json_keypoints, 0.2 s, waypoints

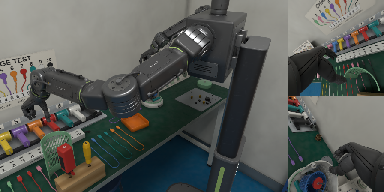R 514 -253 1062, -3 0 -100, 99 12 -3, 28, tips 13 19 104, 20 59 105, 5 60 105, -8 34 55, -19 34 49. L 525 520 1093, -9 -2 -100, -98 -18 10, 67, tips 13 -1 104, 19 -79 105, 5 -82 105, -9 -33 56, -18 -33 50. Base. Camera -168 928 1582, 44 -76 -48, -86 -52 2
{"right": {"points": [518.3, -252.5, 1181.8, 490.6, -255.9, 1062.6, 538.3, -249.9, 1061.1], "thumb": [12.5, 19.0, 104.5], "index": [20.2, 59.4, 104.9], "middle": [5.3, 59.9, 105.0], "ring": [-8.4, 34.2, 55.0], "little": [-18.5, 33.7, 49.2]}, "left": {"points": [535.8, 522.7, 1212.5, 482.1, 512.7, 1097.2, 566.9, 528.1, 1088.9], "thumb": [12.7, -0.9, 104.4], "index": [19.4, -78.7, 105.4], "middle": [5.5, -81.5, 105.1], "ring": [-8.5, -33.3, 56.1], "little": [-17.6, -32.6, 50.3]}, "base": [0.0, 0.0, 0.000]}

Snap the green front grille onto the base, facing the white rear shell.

{"right": {"points": [518.6, -252.2, 1181.7, 490.9, -255.6, 1062.5, 538.6, -249.7, 1061.0], "thumb": [12.6, 18.5, 104.6], "little": [-18.4, 34.0, 48.7]}, "left": {"points": [535.7, 521.8, 1159.8, 491.8, 514.1, 1043.5, 557.0, 525.4, 1037.2], "thumb": [12.7, -13.0, 104.4], "index": [19.9, -68.0, 105.4], "middle": [5.5, -69.7, 105.1], "ring": [-8.6, -33.4, 55.8], "little": [-17.3, -32.6, 50.3]}, "base": [0.1, 0.2, 0.000]}
